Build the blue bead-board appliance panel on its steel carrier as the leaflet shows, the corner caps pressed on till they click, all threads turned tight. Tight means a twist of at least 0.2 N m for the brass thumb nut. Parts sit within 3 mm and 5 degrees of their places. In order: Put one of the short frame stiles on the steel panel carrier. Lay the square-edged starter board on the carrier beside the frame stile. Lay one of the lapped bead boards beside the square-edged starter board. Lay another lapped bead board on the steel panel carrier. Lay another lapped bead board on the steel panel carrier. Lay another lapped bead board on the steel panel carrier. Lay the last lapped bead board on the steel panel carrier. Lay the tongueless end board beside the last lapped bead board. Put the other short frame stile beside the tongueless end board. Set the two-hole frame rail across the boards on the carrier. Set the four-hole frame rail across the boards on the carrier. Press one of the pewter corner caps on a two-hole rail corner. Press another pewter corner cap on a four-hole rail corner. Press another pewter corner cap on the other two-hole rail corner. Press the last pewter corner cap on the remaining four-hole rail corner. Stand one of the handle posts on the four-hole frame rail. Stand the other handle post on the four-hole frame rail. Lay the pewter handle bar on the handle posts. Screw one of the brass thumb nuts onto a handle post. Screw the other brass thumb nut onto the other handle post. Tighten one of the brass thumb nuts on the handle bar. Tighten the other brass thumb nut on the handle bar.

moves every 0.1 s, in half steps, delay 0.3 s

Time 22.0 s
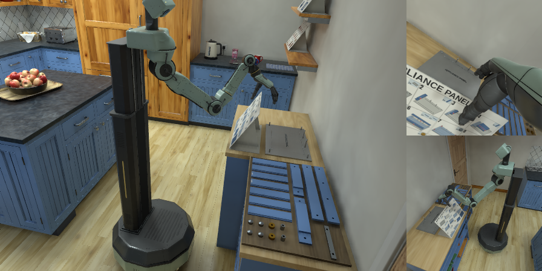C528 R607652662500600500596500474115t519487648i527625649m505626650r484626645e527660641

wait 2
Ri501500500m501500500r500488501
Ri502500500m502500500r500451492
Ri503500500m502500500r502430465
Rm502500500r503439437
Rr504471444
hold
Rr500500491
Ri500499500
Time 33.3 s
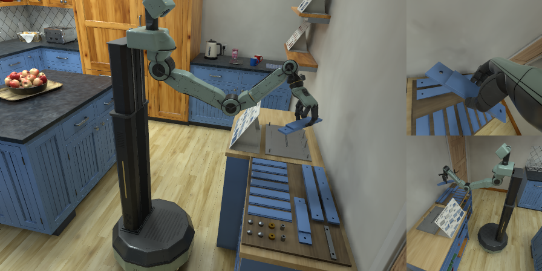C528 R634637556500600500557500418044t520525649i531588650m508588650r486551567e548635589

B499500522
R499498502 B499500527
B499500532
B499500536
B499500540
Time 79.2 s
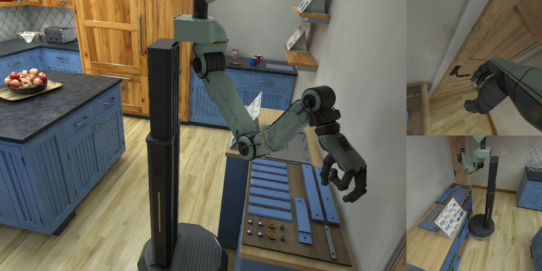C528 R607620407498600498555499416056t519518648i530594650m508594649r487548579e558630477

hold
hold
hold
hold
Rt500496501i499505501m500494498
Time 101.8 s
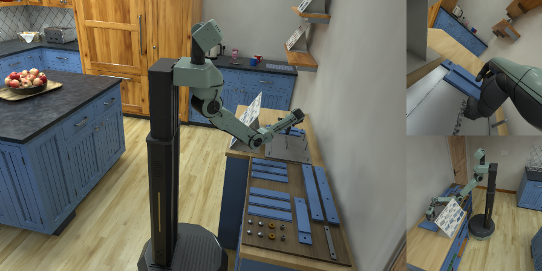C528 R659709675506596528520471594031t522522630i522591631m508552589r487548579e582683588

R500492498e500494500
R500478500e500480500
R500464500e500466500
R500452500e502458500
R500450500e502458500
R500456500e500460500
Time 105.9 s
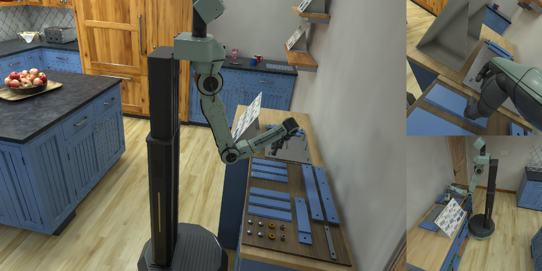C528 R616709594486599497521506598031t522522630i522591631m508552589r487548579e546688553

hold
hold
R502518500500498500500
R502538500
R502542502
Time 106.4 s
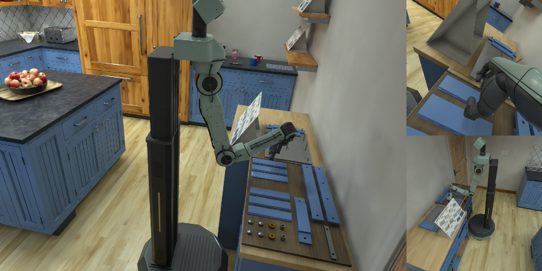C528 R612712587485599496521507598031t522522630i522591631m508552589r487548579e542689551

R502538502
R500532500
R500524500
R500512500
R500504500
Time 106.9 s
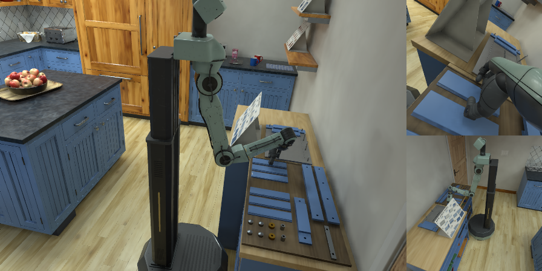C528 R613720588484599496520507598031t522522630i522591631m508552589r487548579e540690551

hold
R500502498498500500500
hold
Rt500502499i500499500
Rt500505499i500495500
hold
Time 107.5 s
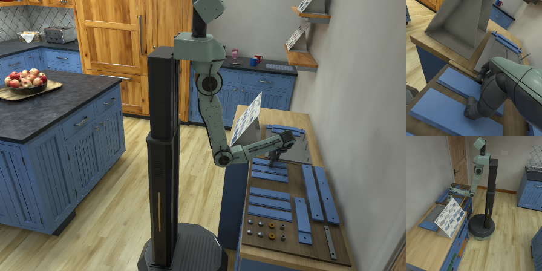C528 R613723587485599496520507598030t522522630i522590631m508552589r487548579e539690551

hold
Rt500499500i500498499
Rt500502500i501495498m500500498r500500498
Rt500506499i501493497m500500496r500500496
Rt500508498i501493497
Rt501510497i501492498m500500496r500500496
Rm500500496r500500497
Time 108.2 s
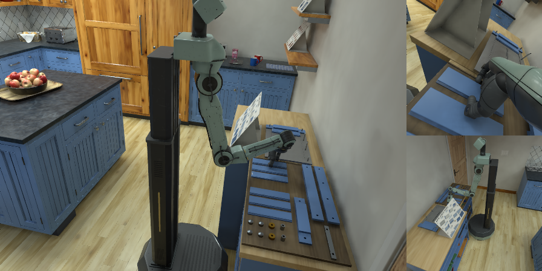C528 R613724587485599495520508598026t522524629i522586630m508552589r487548579e539690551

Rr500500497
Rm500500496r500501497
hold
R500496502m500500496r500501497
R503474506
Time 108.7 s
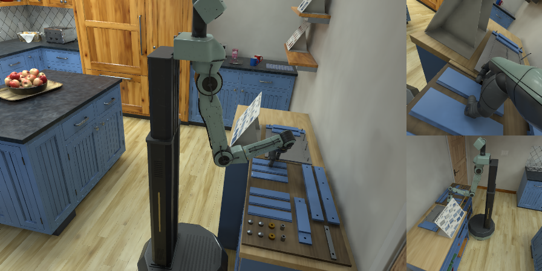C528 R613723587485599495520508598025t522525630i522585630m508552583r487549573e539690551

R506448513m500501497r500501497
R514428524
R523418539
R532426558m500501499r500501499
R543442574
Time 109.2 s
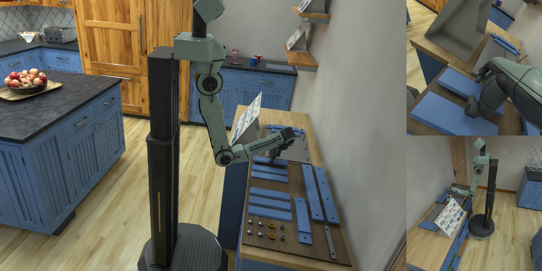C528 R613718589485599495520508598025t522525630i522585630m508553578r487550569e541690552

R549464585
R552480591
R552492593
R554498592
R554500592502502498500
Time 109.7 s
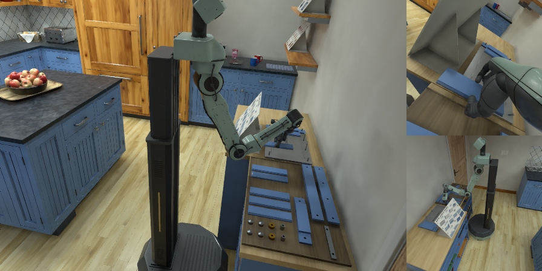C528 R623700606484599495520508598026t522525630i522585630m508554576r487551567e558683559

R554500592
R554500594502502498500
R552500593
R549500587
R548502579
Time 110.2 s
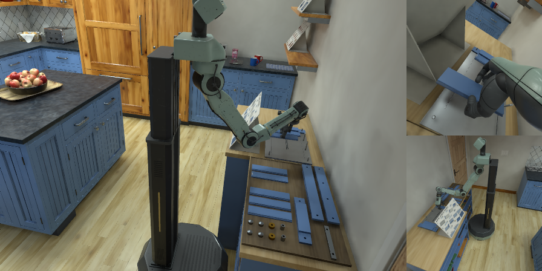C528 R638699632483598494520509598026t522525630i522585630m508554576r487551567e572671573

R542502570502502498500
R536500561
R533500553
R530500548
R525500540
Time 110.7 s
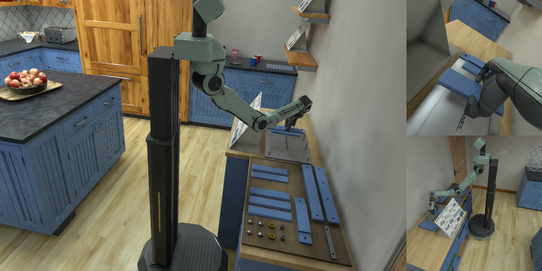C528 R651699655483598494521509597026t522525630i522585630m508554576r487551567e585653587

R522500533
R513502520
hold
R502502500
hold
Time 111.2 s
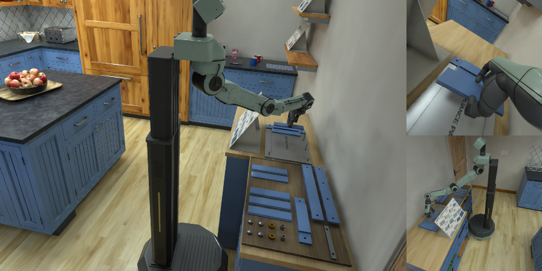C528 R658699668483598494521509597026t522525630i522585630m508554576r487551567e593634596

hold
hold
hold
R502502498
R500512498e500512498
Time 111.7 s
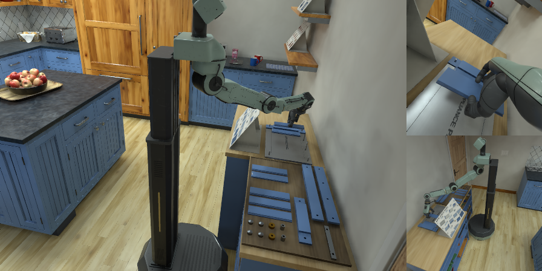C528 R659699669484599495521508597026t522525630i522585630m508554576r487551567e594633597

R500528500e500528500
R500544500e500538500
R502552502e502538500
R500548500t502509496i501492499e502540500
R500540500e500542500
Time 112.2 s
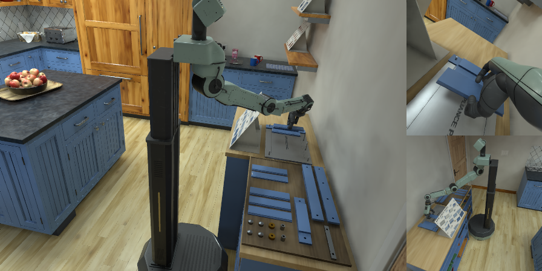C528 R659704669484599495521508597026t522525630i522585630m508554576r487551567e594636597

R500538498e500544498
R500536498e500544498
R500526500e498544498
Re498524498
hold
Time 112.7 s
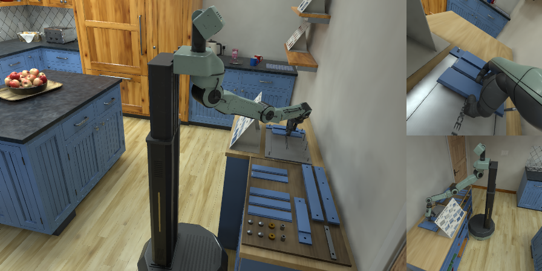C528 R659717669484599495521508597025t523526629i522586632m508554576r487551567e594647597

hold
hold
hold
R500506498510498496500
R497510494517496495500
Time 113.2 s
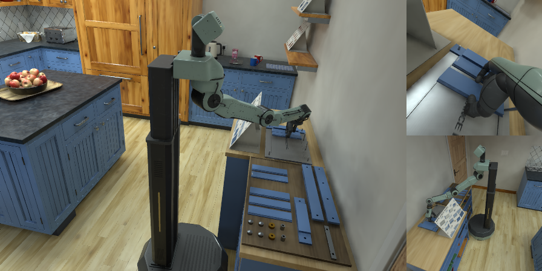C528 R659719669484599495521508597025t523526629i522586632m508554576r487551567e594652597

R497514494512498496500
R500510498t500508497i502490496
R496508501
R494506501500500502500
R496504499501500504500
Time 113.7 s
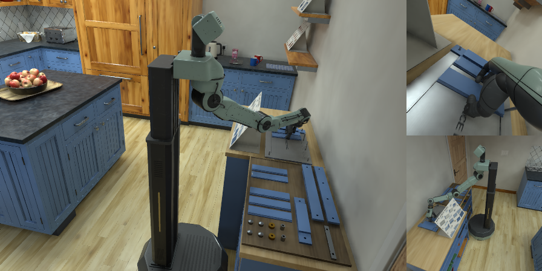C528 R659721669487599503520500598025t523526629i522586632m508554576r487551567e591660593

R496504499501498506500
hold
hold
R496502501500500500500
hold
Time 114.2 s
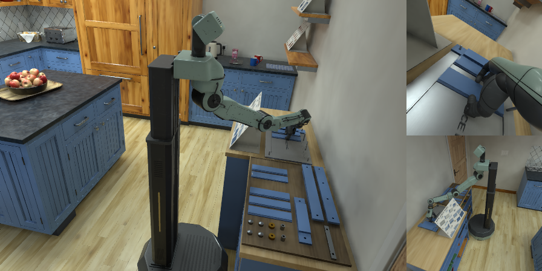C528 R659722669484599503520500598025t523526629i522586631m508554576r487551567e592658593

R500498500
hold
hold
R498500498
Rt500507498i501491498
R496502501t500503499i501496499
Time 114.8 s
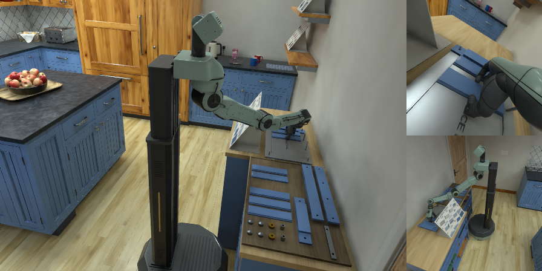C528 R659722669484599503520500598025t522526629i522586631m508554576r487551567e593657593

R496502503502500498500t500499500i501500500
R496500503504500497500i500501500
R496500503505500495500t500499500i500501500
R499500504509500492500t500499500i499502500
R501498508511502490500t500497500i500503500
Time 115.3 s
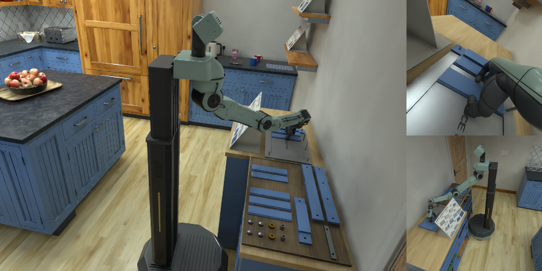C528 R659722669485599504520499598026t522525629i523586631m508554576r487551567e592659593

R504496512511502490500
R503496516509502492500
R503496516507502493500
R505498517507502493500
R505500515
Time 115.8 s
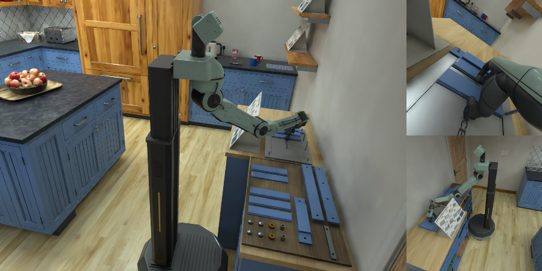C528 R659722671493599513520489597031t522522629i522590631m508554576r487551567e588667591

R504500512
R501498508
R501500506
hold
R500498500
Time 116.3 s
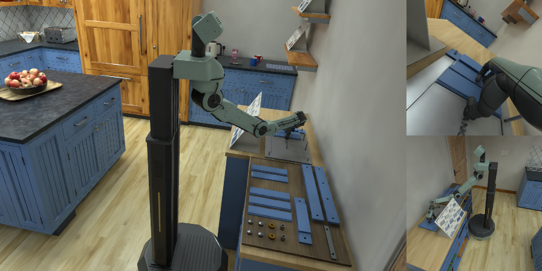C528 R660721676496599516521485597031t522522629i522590631m508554576r487551567e587667592

R499496496
R499496494t500501500m500499503r500499503
Ri499500499m500498508r500499506
R500498498m500498509r500499507
Rm500499509r500499507
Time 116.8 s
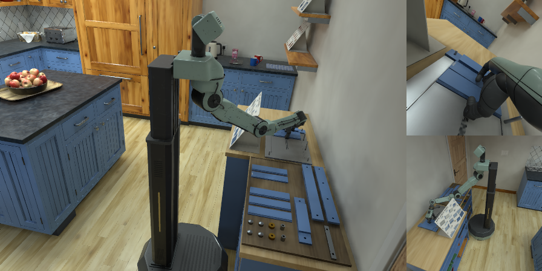C528 R660721676497599516521485597031t522522629i522590631m508554576r487551567e587667592

Rt499500500m500500506r500499506
Rr500498505
R500494500r500499503
R500482500e500482500
R500468500m500500501e500466500
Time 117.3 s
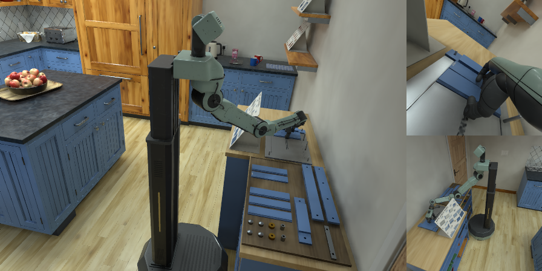C528 R660720675497599516521485597029t522523629i522590630m508552589r487549578e587667592

R498456498e500460500
R498450498e500460500
R500450500e500458500
R500458500e502458500
R500462500e502458500
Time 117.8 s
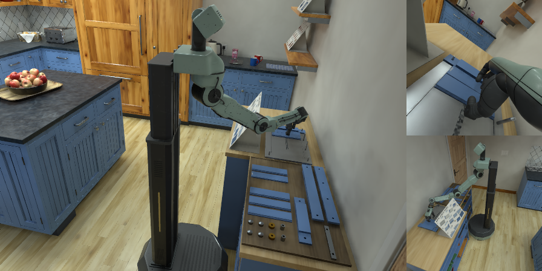C528 R660712675496599516521485597029t522523629i522590630m508552590r487548580e587661592

R500460500e502458500
R500458500e502458500
R500458500e500458500
R500460500e500458500
R500458500e500458500
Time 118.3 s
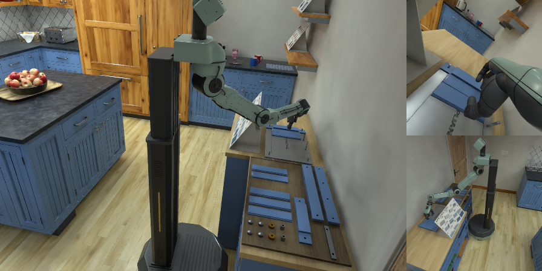C528 R660700675496599516521485597029t522523629i522590630m508552590r487548580e587650592

R500462500e500458500
R500472500e500460500
Re500478500
hold
hold
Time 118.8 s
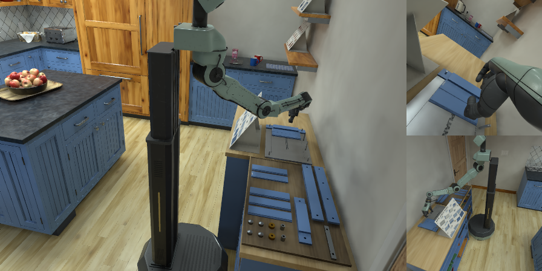C528 R660689675497599516521485597029t522523629i522590630m508552590r487548580e587636592

hold
hold
R488502474t500499501i500501501
R475508449498500500500
R466516431496500501500
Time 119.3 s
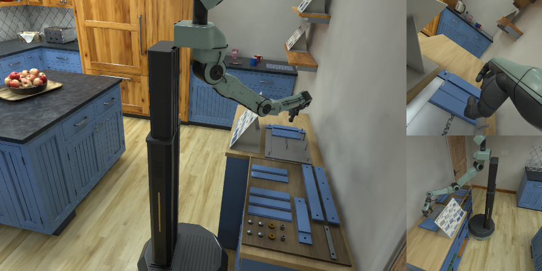C528 R660689675497599516521485597029t522523629i522590630m508552590r487548580e587635592

R463516421496500501500
R455520414494498501500
R454522408492498501500
R452522405490500502500
R451522403490500502500
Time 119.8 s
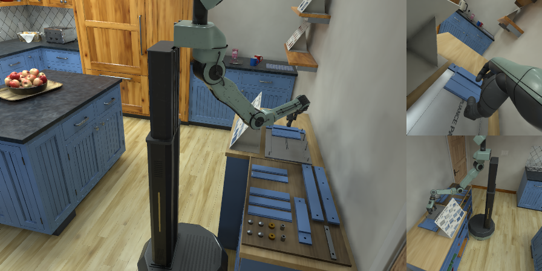C528 R652692659497599514521487597031t522522630i522591631m508552590r487548580e578650583

R452522405490500500500
R454522404490498500500
R454522404490498502500
R454522404490500502500
R452522405490500502500
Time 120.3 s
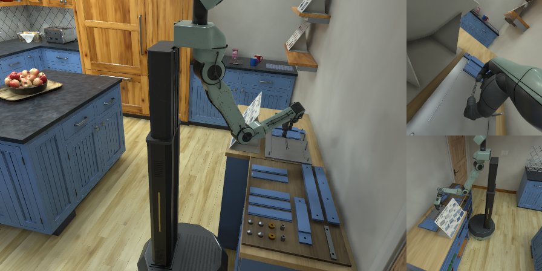C528 R638698630499600506521495598031t522522630i522591631m508552590r487548580e561668566

R451522403490500502500
R452522405490500502500
R452522405490500502500
R454522404492498501500
R454522404492498501500
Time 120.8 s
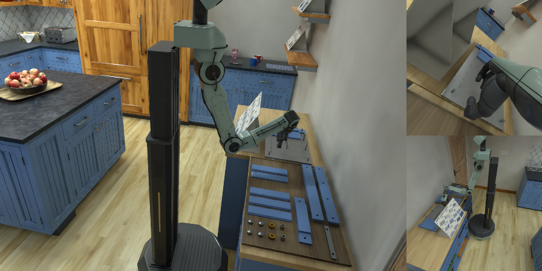C528 R625704604499600498521502598031t522522630i522591631m508552590r487548580e545676556

R454522406
R457520412
R464516427
R472512444496500501500
R484508466
